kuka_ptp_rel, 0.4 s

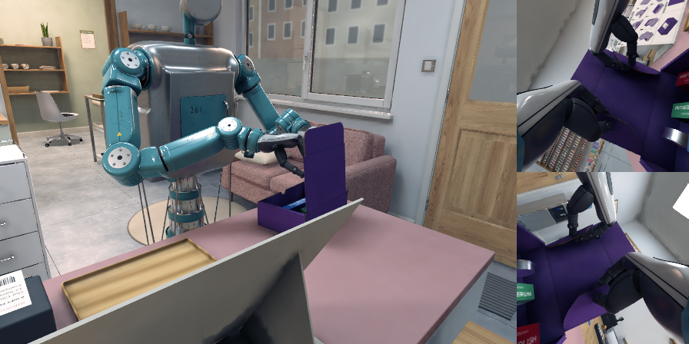R joints 40 25 -50 111 -11 -47 25, 585 -54 973, 74 0 -68, 55 59 60, 0, tips 13 32 123, 21 46 122, 4 47 123. L joints 32 22 -41 113 -10 -47 15, 580 74 972, 73 2 -68, -57 57 -60, 0, tips 12 -33 122, 20 -44 123, 5 -48 124. Torso joints 306. Base. Camera 1012 -741 1223, -62 72 -31, 76 65 2

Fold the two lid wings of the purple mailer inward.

R: PTP_REL {A1 3.01, A2 4.06, A3 -2.21, A4 2.36, A5 7.16, A6 -1.73, A7 -3.86}
R: SET_thumb({thumb_x 0.5, thumb_y 1.0, thumb_z -0.8})
R: SET_index({index_x 0.0, index_y -1.3, index_z -0.9})
L: PTP_REL {A1 2.57, A2 4.57, A3 -1.89, A4 2.45, A5 6.97, A6 -2.81, A7 -3.40}
L: SET_thumb({thumb_x 0.5, thumb_y -1.0, thumb_z -0.6})
L: SET_index({index_x -0.1, index_y 1.1, index_z -1.1})
